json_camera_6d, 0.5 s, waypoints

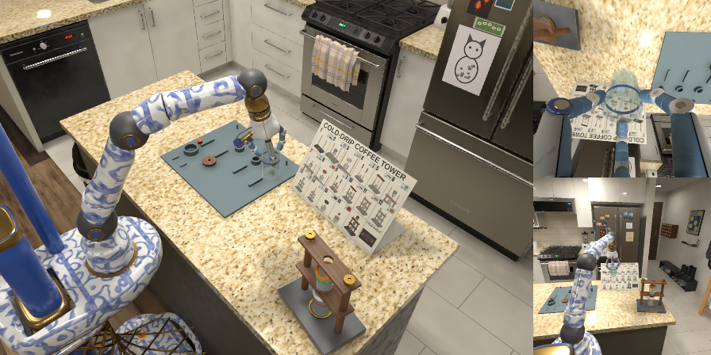R 11 -70 1238, 19 65 74, -22 -71 67, 53, tips 0 -34 146, 30 17 146, -30 17 146. Base. Camera 1163, 0 -73 -68
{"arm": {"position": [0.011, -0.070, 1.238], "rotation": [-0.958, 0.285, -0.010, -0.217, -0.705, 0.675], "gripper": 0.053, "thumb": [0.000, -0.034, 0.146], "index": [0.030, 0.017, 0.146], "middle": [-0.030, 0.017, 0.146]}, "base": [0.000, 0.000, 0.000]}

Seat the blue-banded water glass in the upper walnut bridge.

{"arm": {"position": [0.018, -0.063, 1.198], "rotation": [-0.961, 0.278, -0.004, -0.206, -0.702, 0.682], "gripper": 0.038, "thumb": [0.000, -0.024, 0.144], "index": [0.016, 0.011, 0.142], "middle": [-0.016, 0.009, 0.142]}, "base": [0.000, 0.000, 0.000]}
